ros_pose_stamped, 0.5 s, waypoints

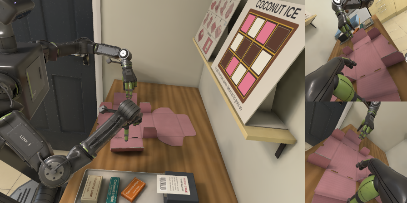R 493 -111 108, 2 9 -100, 20 98 9, 96, tips 15 -12 123, 24 106 124, 6 106 125, -10 40 66, -21 39 59. L 492 232 108, 3 -9 -100, -20 98 -10, 96, tips 15 12 123, 24 -106 124, 6 -106 125, -10 -40 66, -21 -39 60. Base. Camera 446 -849 706, 16 84 -51, 99 -13 10
right_pose: {position: {x: 0.4930, y: -0.1110, z: 0.1078}, orientation: {x: 0.101, y: 0.994, z: 0.046, w: 0.005}}
right_gripper: {position: 0.0960}
right_thumb: {thumb_x: 0.0150, thumb_y: -0.0122, thumb_z: 0.1229}
right_index: {index_x: 0.0237, index_y: 0.1056, index_z: 0.1242}
right_middle: {middle_x: 0.0062, middle_y: 0.1062, middle_z: 0.1253}
right_ring: {ring_x: -0.0098, ring_y: 0.0401, ring_z: 0.0658}
right_little: {little_x: -0.0209, little_y: 0.0394, little_z: 0.0595}
left_pose: {position: {x: 0.4916, y: 0.2319, z: 0.1084}, orientation: {x: -0.099, y: 0.994, z: -0.048, w: 0.009}}
left_gripper: {position: 0.0960}
left_thumb: {thumb_x: 0.0154, thumb_y: 0.0117, thumb_z: 0.1231}
left_index: {index_x: 0.0239, index_y: -0.1055, index_z: 0.1241}
left_middle: {middle_x: 0.0060, middle_y: -0.1064, middle_z: 0.1252}
left_ring: {ring_x: -0.0098, ring_y: -0.0404, ring_z: 0.0661}
left_little: {little_x: -0.0212, little_y: -0.0391, little_z: 0.0600}
base: {forward: 0.0000, left: 0.0000, turn_left: 0.000}

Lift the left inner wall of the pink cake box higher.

right_pose: {position: {x: 0.4835, y: -0.0291, z: 0.0978}, orientation: {x: 0.052, y: 0.998, z: 0.024, w: 0.003}}
right_gripper: {position: 0.0614}
right_thumb: {thumb_x: 0.0149, thumb_y: 0.0045, thumb_z: 0.1247}
right_index: {index_x: 0.0236, index_y: 0.0787, index_z: 0.1254}
right_middle: {middle_x: 0.0062, middle_y: 0.0820, middle_z: 0.1253}
right_ring: {ring_x: -0.0099, ring_y: 0.0401, ring_z: 0.0649}
right_little: {little_x: -0.0214, little_y: 0.0395, little_z: 0.0595}
left_pose: {position: {x: 0.4869, y: 0.2729, z: 0.1134}, orientation: {x: -0.086, y: 0.973, z: -0.177, w: 0.120}}
left_gripper: {position: 0.0477}
left_thumb: {thumb_x: 0.0149, thumb_y: -0.0192, thumb_z: 0.1242}
left_index: {index_x: 0.0238, index_y: -0.0768, index_z: 0.1253}
left_middle: {middle_x: 0.0059, middle_y: -0.0823, middle_z: 0.1252}
left_ring: {ring_x: -0.0094, ring_y: -0.0406, ring_z: 0.0661}
left_little: {little_x: -0.0209, little_y: -0.0388, little_z: 0.0594}
base: {forward: -0.0002, left: -0.0002, turn_left: 0.000}
